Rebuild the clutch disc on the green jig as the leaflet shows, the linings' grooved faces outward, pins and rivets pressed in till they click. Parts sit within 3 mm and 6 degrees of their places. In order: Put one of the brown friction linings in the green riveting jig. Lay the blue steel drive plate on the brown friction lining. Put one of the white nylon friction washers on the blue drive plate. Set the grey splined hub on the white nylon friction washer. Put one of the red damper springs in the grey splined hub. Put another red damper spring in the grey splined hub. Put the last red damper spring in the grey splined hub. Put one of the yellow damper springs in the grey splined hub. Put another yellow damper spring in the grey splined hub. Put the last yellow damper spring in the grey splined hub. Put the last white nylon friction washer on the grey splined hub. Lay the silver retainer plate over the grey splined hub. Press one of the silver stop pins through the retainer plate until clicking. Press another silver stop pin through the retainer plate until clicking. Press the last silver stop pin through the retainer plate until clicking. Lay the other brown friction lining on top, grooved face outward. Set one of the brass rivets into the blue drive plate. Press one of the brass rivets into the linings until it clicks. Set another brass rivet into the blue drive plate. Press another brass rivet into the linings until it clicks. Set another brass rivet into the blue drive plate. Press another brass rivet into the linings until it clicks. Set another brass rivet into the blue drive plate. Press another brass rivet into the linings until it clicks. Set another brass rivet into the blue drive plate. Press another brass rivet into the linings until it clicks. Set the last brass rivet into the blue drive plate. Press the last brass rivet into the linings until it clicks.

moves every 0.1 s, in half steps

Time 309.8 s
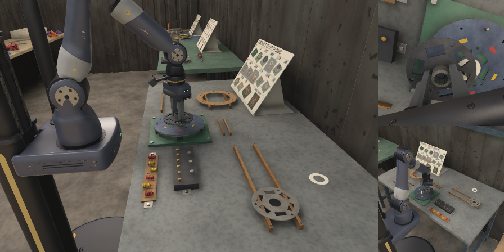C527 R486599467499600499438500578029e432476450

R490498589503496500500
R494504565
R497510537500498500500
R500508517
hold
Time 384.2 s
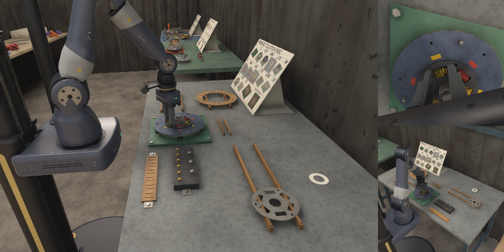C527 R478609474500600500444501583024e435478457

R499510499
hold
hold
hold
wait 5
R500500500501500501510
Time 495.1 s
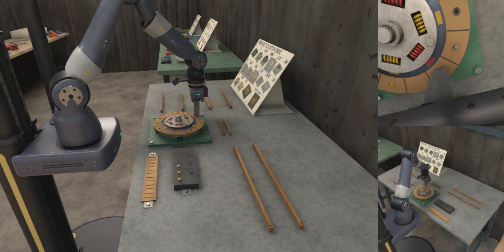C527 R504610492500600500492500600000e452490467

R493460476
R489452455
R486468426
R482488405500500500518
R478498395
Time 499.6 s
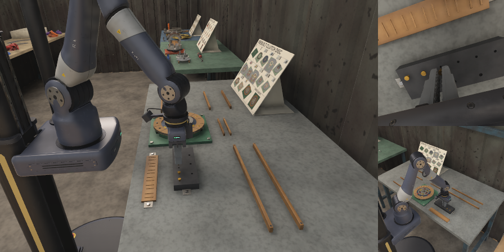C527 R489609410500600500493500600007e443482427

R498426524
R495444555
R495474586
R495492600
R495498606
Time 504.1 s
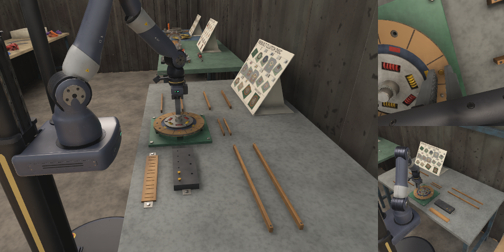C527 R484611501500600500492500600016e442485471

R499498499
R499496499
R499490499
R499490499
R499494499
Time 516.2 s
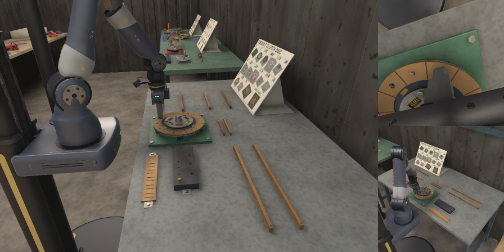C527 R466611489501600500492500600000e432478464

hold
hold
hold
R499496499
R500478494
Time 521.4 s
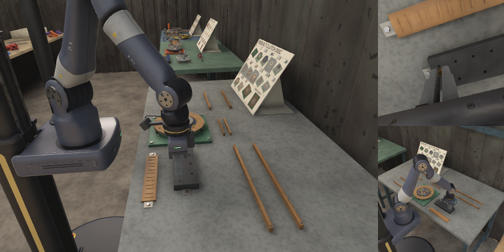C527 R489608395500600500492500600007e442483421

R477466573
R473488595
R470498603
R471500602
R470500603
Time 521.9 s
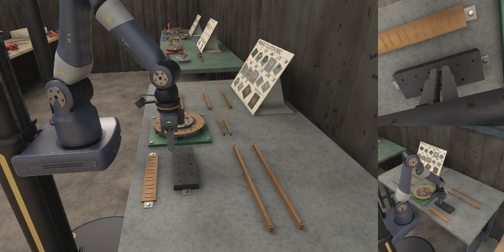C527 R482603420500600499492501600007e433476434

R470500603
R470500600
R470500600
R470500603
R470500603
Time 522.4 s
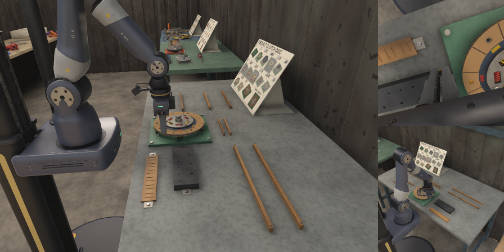C527 R475603445501600499492501600007e426474445

R473502597
R475504586
R484514561
R493524530
R499518510
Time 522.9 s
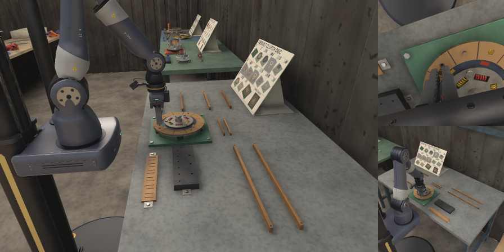C527 R468606467500600499492501600007e427475452

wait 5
R500500497
hold
hold
hold
hold
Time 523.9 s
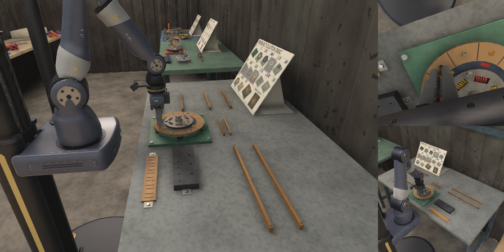C527 R469607468500600500492500600007e428475452

R499502499
R499506499
R499508499
R499510499
R499510499
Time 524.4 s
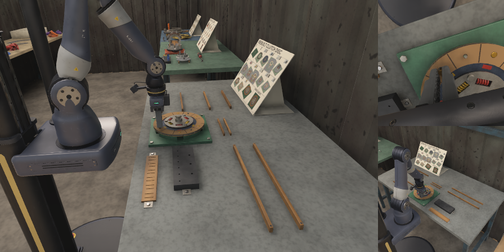C527 R468609467500600500492500600007e430476453

R500510500
R500510500
hold
hold
R499500499501500501510
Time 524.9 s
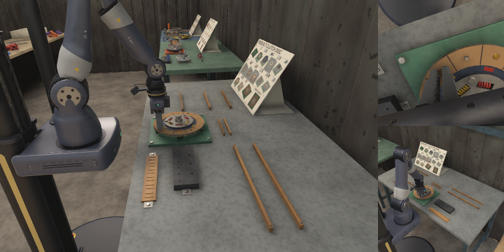C527 R468611468500600500492500600007e432476454

R499500499501500501506
R500500497500500500500
R501496499
R500490500
R499490499
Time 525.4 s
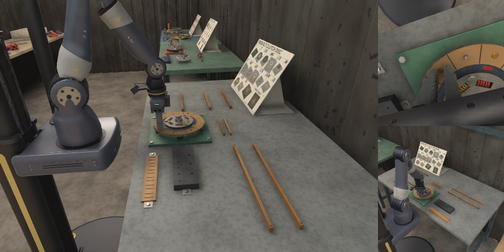C527 R468610468500600500492500600013e431476453

R499494499
hold
R500500500500500500487
hold
hold
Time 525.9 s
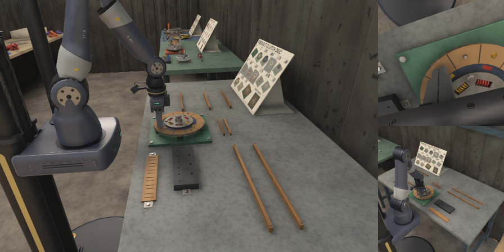C527 R468609468500600500492500600000e430476453

hold
hold
R499504499
R499510499
R500512497
R500512497
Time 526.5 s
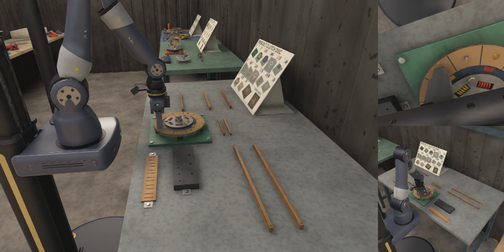C527 R468611468500600500492500600000e432476454

R499512499
hold
hold
R499496499
R499476499
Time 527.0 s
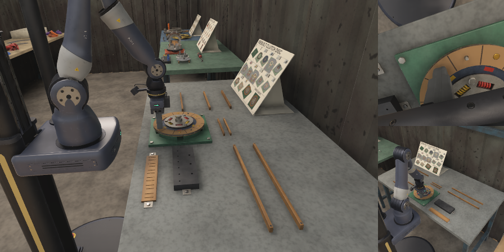C527 R468611467500600500492500600000e431476454

R500440500
R499412499
R499400493
R500400483500500500540
R502430451500500500540
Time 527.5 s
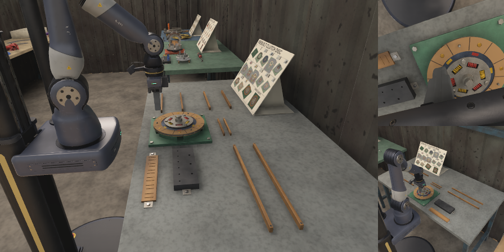C527 R468588466500600500492500600000e410471445

R502460417500500500540
R505484400499500501540
R505496394499500501540
R503500395499500501540
R503500401500500500540
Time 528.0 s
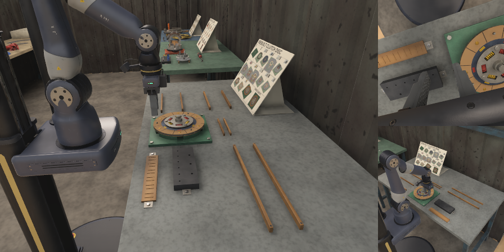C527 R469583440500600501492499600045e403471442

R503500424499500499540
R502502451497500500540
R500502475497500500540
R501500490499500501539
hold
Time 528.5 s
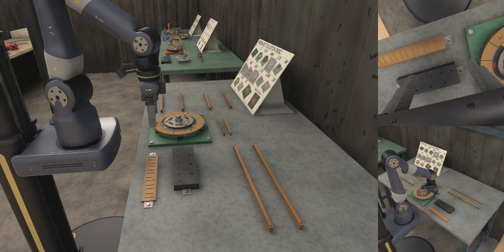C527 R470583429500600501492499600090e405471442

hold
hold
hold
hold
hold
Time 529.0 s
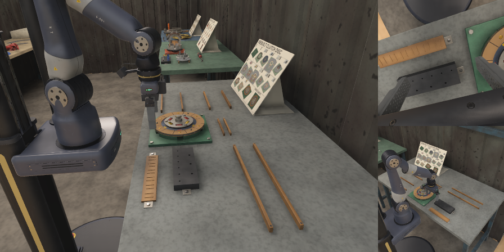C527 R470583428499600500492500600110e406471442

hold
hold
hold
hold
hold
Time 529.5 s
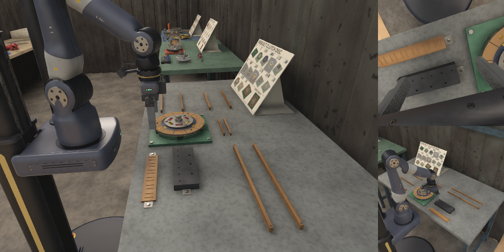C527 R470583428499600500492500600110e406471442

done
